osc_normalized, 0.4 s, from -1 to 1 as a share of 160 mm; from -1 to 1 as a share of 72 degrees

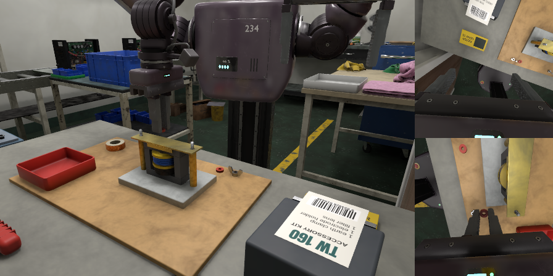R 423 -96 101, 0 0 -100, 97 -23 0, 16. L 451 210 251, 0 0 -100, 0 -100 0, 110. Base. Camera 916 186 288, -88 -32 -36, -34 94 -1

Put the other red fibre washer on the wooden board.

[-0.191, 0.035, -0.400, 0.000, 0.000, 0.000, 1.00, 0.000, 0.000, 0.000, 0.000, 0.000, 0.000, -1.00, 0.000, 0.000, 0.000]
